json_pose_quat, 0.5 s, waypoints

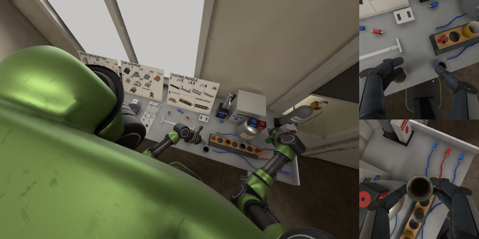R 633 -332 224, 33 -29 -90, -67 -74 -1, 40, tips 0 -28 145, 12 29 146, -12 28 146. L 381 83 169, 45 -6 -89, -11 -99 1, 64, tips 0 41 145, 12 -40 146, -12 -40 146. Base. Camera 84 36 990, 37 26 -89, 57 -82 0
{"right": {"position": [0.633, -0.332, 0.224], "rotation": [0.078, 0.909, -0.351, 0.211], "gripper": 0.040, "thumb": [0.000, -0.028, 0.145], "index": [0.012, 0.029, 0.146], "middle": [-0.012, 0.028, 0.146]}, "left": {"position": [0.381, 0.083, 0.169], "rotation": [0.016, 0.971, -0.053, 0.231], "gripper": 0.064, "thumb": [0.000, 0.041, 0.145], "index": [0.012, -0.040, 0.146], "middle": [-0.012, -0.040, 0.146]}, "base": [0.000, 0.000, 0.000]}

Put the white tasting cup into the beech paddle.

{"right": {"gripper": 0.025, "thumb": [0.000, -0.019, 0.143], "index": [0.012, 0.022, 0.145], "middle": [-0.012, 0.021, 0.145]}, "left": {"position": [0.344, 0.151, 0.117], "rotation": [0.005, 0.972, -0.022, 0.233], "middle": [-0.012, -0.041, 0.146]}}
